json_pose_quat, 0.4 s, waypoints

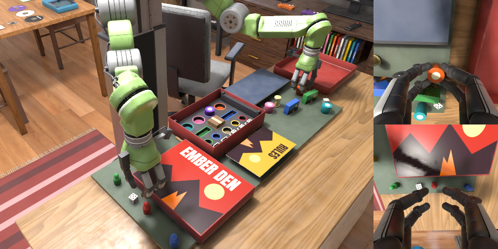R 523 -438 928, 0 0 -100, 100 -1 0, 26, tips 18 -21 146, 18 21 147, -18 21 147, -18 -21 147. L 510 370 844, 0 0 -100, 1 100 0, 16, tips 19 16 146, 18 -16 146, -18 -17 146, -18 17 146. Base. Camera 969 -731 1546, -55 54 -63, 70 71 0
{"right": {"position": [0.523, -0.438, 0.928], "rotation": [0.001, 0.710, 0.704, 0.001], "gripper": 0.026, "thumb": [0.018, -0.021, 0.146], "index": [0.018, 0.021, 0.147], "middle": [-0.018, 0.021, 0.147], "ring": [-0.018, -0.021, 0.147]}, "left": {"position": [0.510, 0.370, 0.844], "rotation": [0.000, 0.003, 1.000, -0.001], "gripper": 0.016, "thumb": [0.019, 0.016, 0.146], "index": [0.018, -0.016, 0.146], "middle": [-0.018, -0.017, 0.146], "ring": [-0.018, 0.017, 0.146]}, "base": [0.000, 0.000, 0.000]}

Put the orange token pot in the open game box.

{"left": {"position": [0.509, 0.356, 0.875], "rotation": [-0.002, 0.035, 0.999, -0.005], "gripper": 0.000, "thumb": [0.018, 0.009, 0.144], "index": [0.018, -0.004, 0.142], "middle": [-0.018, -0.006, 0.142], "ring": [-0.018, 0.006, 0.143]}}
